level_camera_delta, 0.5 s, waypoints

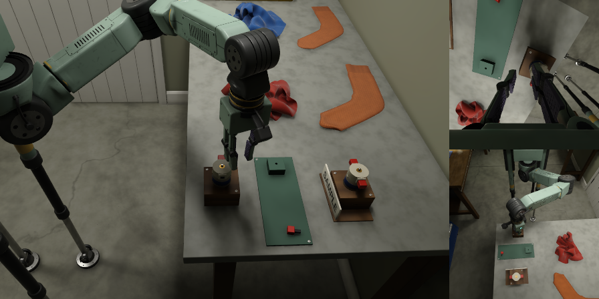R 54 554 507, -1 100 0, -92 -1 -40, 30. Base. Camera 683, 3 73 68, 100 -4 0

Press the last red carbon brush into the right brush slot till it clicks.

R558536438500434499500
